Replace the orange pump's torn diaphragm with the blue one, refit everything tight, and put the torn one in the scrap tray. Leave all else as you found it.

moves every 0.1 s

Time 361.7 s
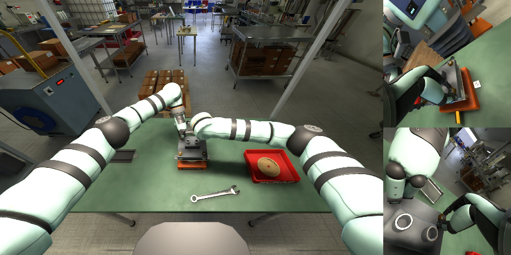C547 R516620346500600500522500598008t514527604i513556606m506538552e582573302 L491620347500600500451500587008t513475605i513445605m506462552e447568308 E500542

R500498500500459499500t500498500i500501500 L499497497500461500500t500502500i500497500
R500498499499454500500 L499497498500455500500i500499500
R500498499499453500500i500500499 L500498498500453499500t501501499
R500498500500454500500 L500499498500453499500t500501500m500500502
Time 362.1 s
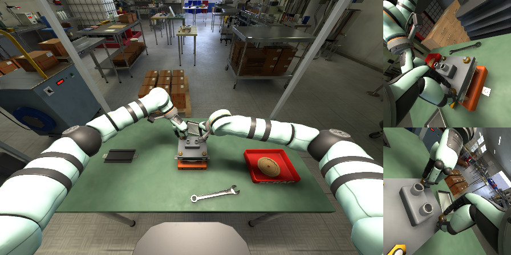C547 R516620346501600500454501589009t514525604i513556605m506538552e595572298 L491620347499600500407499537011t514476604i513444605m506462552e425574304 E500542

R500498500500455501500 L500499499500452499500t500502500m500501505e461501486
R500499499499457501500t499498500i500501500m500499504 L500499500500452499500i500499500
R500499499499460500500m500499505 L500498499500454499500t499501500
R500500499500458500500t499497500m500500505 L500499499500456499500m499500502
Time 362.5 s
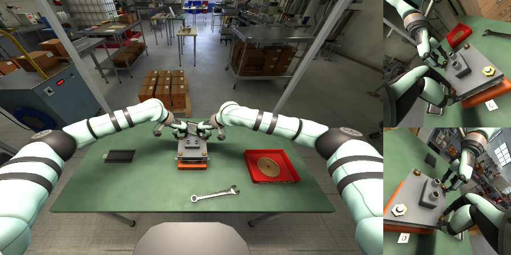C547 R516620346501600500410501543011t514524604i513557605m506537556e598569297 L491620347499600500406499467012t513478604i513443605m506463557e410572299 E500542

R500500498500456501500t499498501m500500505 L500499500500458499500e491497497
R501500498500457500500m500500502 L499500500500461500500m500500502
R501500499500461500500m500500502 L499500499501465500500m500500502
R500499499500474500500m500500502 L500499499501477500500
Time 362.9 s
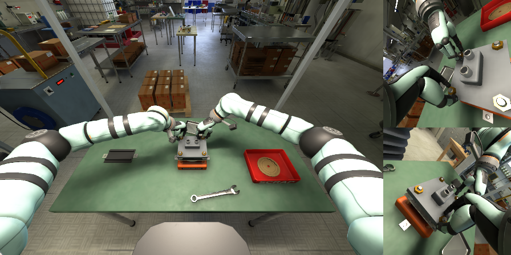C547 R517620346500600500401500484013t513522605i513557605m506537560e590572300 L491620347500600500437500422012t513478604i513443605m505463559e408571298 E500542

R500499499500490500500i500499500 L500499499500491500500m500500502
Rm500500502 Lm500500502
hold
Lm500500502
Lm500500501
hold
Li500501500
Rt500502500i500498500 Lt500499500i500502500
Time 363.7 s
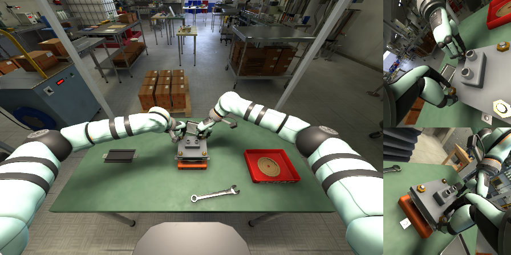C547 R517620346500600500402500480012t513522605i513557605m506537562e589572301 L491620347500600500440500420012t513478604i513443605m505464562e409571298 E500542

Rt500506500i500495500 Lt500495500i500505500
Li500505500
Rt500505500i500495500 Lt500496500i500506500
Rt500503499i500498499 Lt500500499i500503499
Rt500508497i501492497m500500499 Lt500495498i501508497m500500499
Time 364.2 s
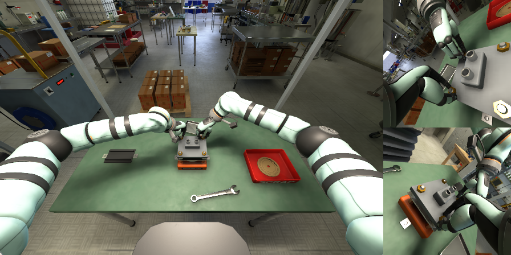C547 R517620346500600500402500480006t513526605i513553606m506537562e588572301 L491620347500600500440500420006t513474604i513447606m505464562e408571298 E500542

Rt501514495i502487495m500500497 Lt501489496i502513495m500500497
Rt501515494i502486495 Lt501485495i502516494
Rt501515495i502486495m500500497 Lm500500497
R499498498500508500500m500500497 L500498498500508500500t501487496m500500497
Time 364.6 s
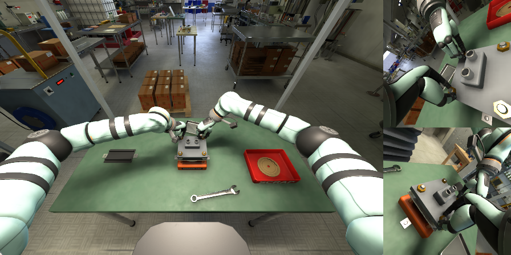C547 R517620346500600500402500482004t513527604i513552605m506537558e589572300 L491620347500600500439500421004t513472603i513448605m506463559e408571298 E500542

R499498498500518500500 L500498499500517500500
R500498498500524500500m500500497 L500498499500522500500m500500497
R500498498500525500500 L500498498500524499500
R500498499500525500500 L500498498500524499500
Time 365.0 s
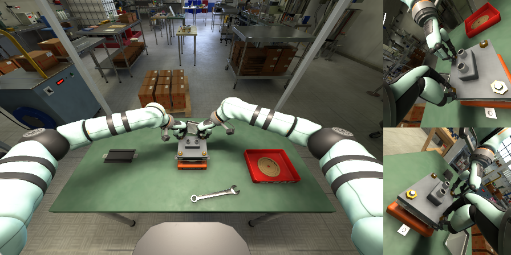C547 R516620346500600500402500518004t511527604i513551604m506537555e595571298 L491620347500600500416500446004t514472604i513448605m506463556e407570298 E500542

R500498499501525500500t504515495m500500498 L500498498500524500500i503514495m500500498
R500498499501525500500 L500498498500524500500
R500498499500525500500 L500499498501524500500
R501498500500526500500m500501499 L500499498501524500500i502515495m500499499
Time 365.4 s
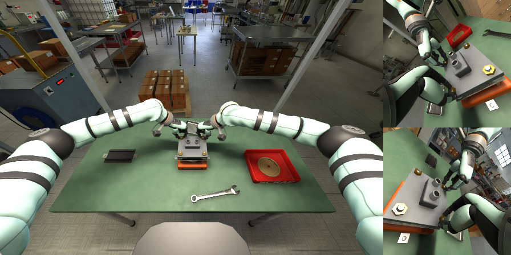C547 R516620346500600500416500553004t511527604i513551604m506537554e599567297 L491620347500600500402500480004t514472604i514448605m506463554e410571299 E500542

R501498500500526500500 L500499498500525500500
R501498499501525500500 L500499498500525500500
R501498499501525500500 L500499498500524500500
R501498499500526500500 L500499498500524501500
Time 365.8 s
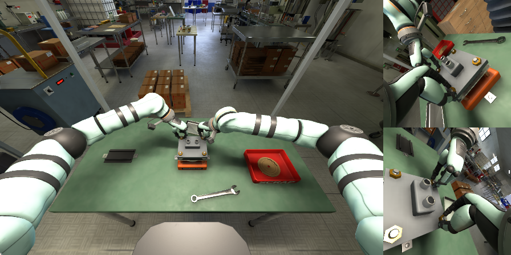C547 R516620346500600500442500581005t511527604i513552605m506538553e598567297 L491620347501600500401501517005t515472604i513447605m506462553e416573301 E500542

R501498499500526500500 L500499498500524501500
R501498498500525500500 L500499498500524500500
R501498498500525500500t506515495 L500499499501523500500
R501498498501517500500 L500499499501515500500t497490497i503515495m500500499
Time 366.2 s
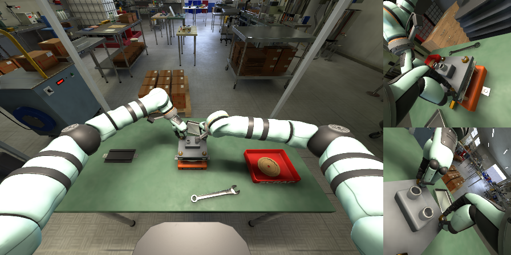C547 R516620347500600501475499597003t512529604i513551604m506538553e594569299 L491621347501600500413501549003t516471603i513448605m506462553e426572305 E500542

L501499500500506501500t497488496i503515494
R502502499499501500500t501509497i502488496 L501499501
Rt500510496 Lt497487496i501515495
R501499500500500500500t500510496 L501499500500500500500i501514495
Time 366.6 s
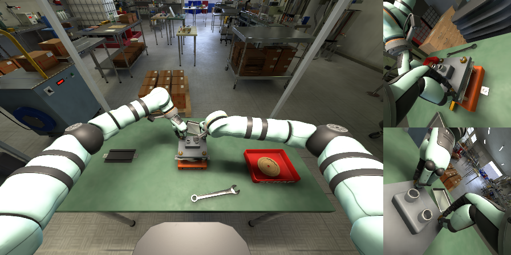C547 R516619347500600501477499597000t514532603i513551604m506538553e593569300 L491621347501600499415501552003t515471604i513449605m506462552e428572306 E500542

hold
hold
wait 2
R502501499t500508497i502490496 Lt498494498i501507498
R502503498499500500500t500500499i501497499m499500502 L501499501501498501500t500501500i500499500
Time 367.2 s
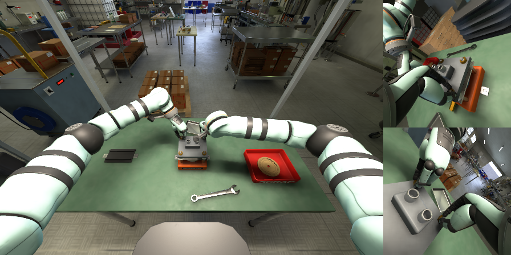C547 R517619347500600501477499597000t514532603i514550604m506538553e593569300 L491621347501600499415501553004t515472604i513449605m506462552e428572306 E500542

Rt499492501i500505500m499500505
Rt498489502i499507501m500499508 L501499501t500502500i500499500
R502501498t498488502i498508501m500499506 L501498501i500499500
R501499499i499507501m500500504 L501496500t499503500i500497500
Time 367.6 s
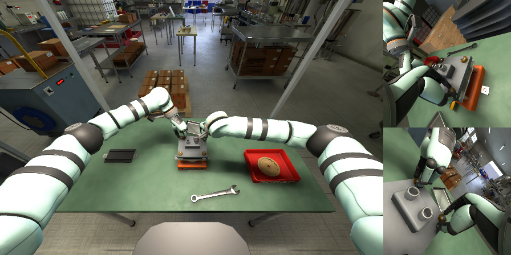C547 R517620346500600500477500597013t512521605i513558605m505537561e593569299 L491620347500600500414500552008t516475604i513446606m506462552e427572305 E500542

Rt500498500 Lt499504500
Ri500499500m500500502 Li500498499
Lt499502500i500499500m500501502
R500498498 Lt499501500i500499500m500501506
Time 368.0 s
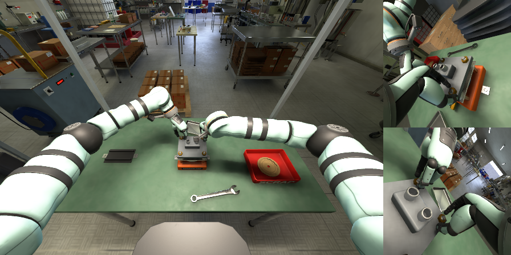C547 R517620346500600500477500597014t513521604i513558605m505537563e593569299 L491620347500600500414500551012t515478604i513444605m506463553e427572305 E500542

Lt498501500m500501507
Li500499500m500501506
Lm500500502
Lm500500502
hold
Lm500500502
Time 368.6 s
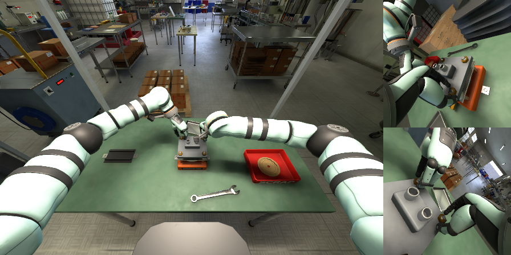C547 R517620346500600500477500597014t513521604i513558605m505537563e593569299 L491620347500600500414500551013t513479604i513442605m506464561e427572305 E500542

hold
R499498500
Lm499499501
L499498498
hold
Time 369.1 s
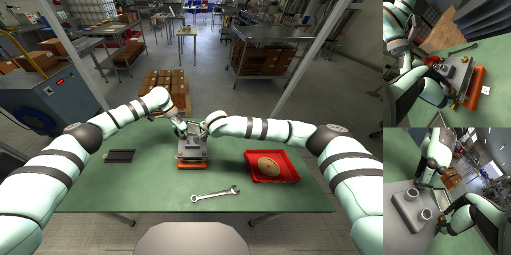C547 R516620346500600500477500597014t513521604i513558605m505537563e593569299 L491620347500600500414500551013t513479604i513442605m505464562e427572305 E500542

hold
R501487498t500494500i500506500 L499487499t500507500i500494500
R504476497500499500500t500488500i500512500 L496476498500498500500t500512500i500488500
R517474491500493500500t500484500i500516500 L483474491500486500500t500517500i500484500
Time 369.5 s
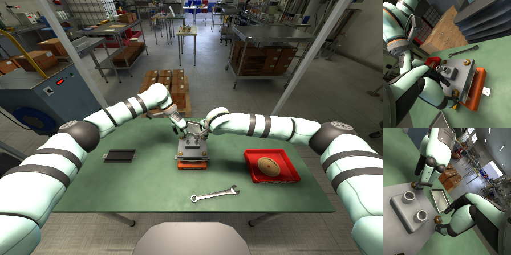C547 R517615346500600500477500597022t512516604i513563605m505537563e594566299 L490615347500600500413500550021t513484604i513437605m505463562e424569305 E500542

R530477484500486500500t500482500i500517500 L469477484500472500500t500518500i500482500
R537480480500482499500t500482500i500516500 L462479480500466500500t500519500i500484500
R540482479499481499500t500484498i500515498 L459482479500464500500t500516499i500485498
R542483480499481500500t500490498 L458484480499463499500
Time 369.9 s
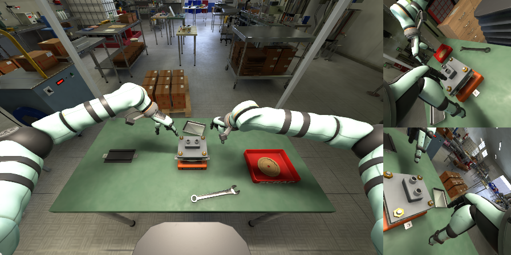C547 R533606339500600500454500589055t512494604i512585605m505537563e612559289 L474606340499600501400499504055t513507604i513415605m505463562e398564293 E500542

R542484480499481500500 L459483480499464499500
R541485480499481500500 L461484480499465500500
R539485481499482500500 L463485482499466500500
R531487485499486500500 L470487485499473500500
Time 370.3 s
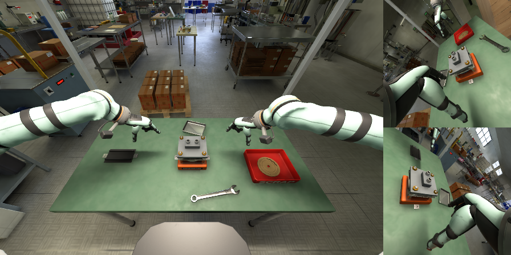C547 R550599330500600500431500572060t512489603i512587605m505537563e627550271 L456599332500600501413500451060t513510603i513413605m505463562e379553275 E500542

R521491490500490500500 L480491490499482500500
R511495495500494500500 L489496496500491500500
L496498499500497500500
hold
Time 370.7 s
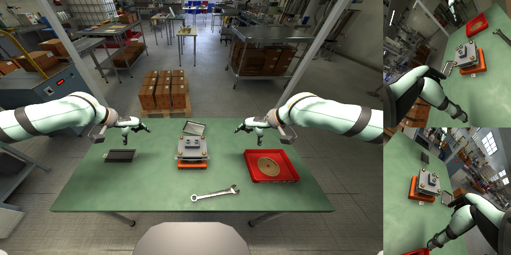C547 R556597328500600501424499565060t512489603i512587605m505537563e629547266 L451597329500600501423501436060t513510603i513413605m505463562e376549269 E500542

hold
hold
hold
hold
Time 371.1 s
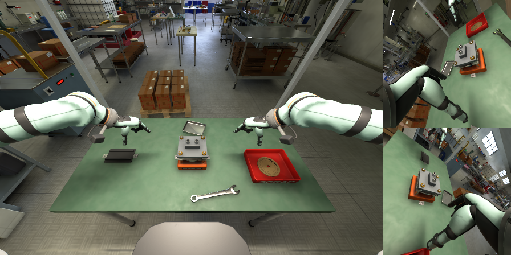C547 R556597328500600500424500565060t512489603i512587604m505537563e630547266 L451597329500600500423500437060t513510603i513413605m505463562e376549268 E500542

hold
hold
hold
R500499499
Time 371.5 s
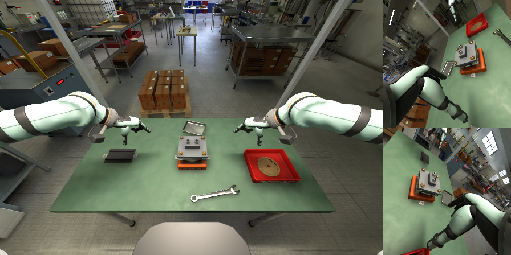C547 R556597328500600500424500565060t512489603i512587604m505537563e629547266 L451597329500600500423500437060t513510603i513413605m505463562e376549268 E500542

hold
hold
hold
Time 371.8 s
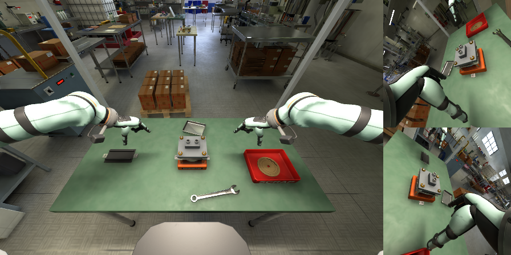C547 R556597328500600500424500565060t512489603i512587604m505537563e630547266 L451597329500600500423500437060t513510603i513413605m505463562e376549269 E500542

hold
hold
hold
hold
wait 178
done
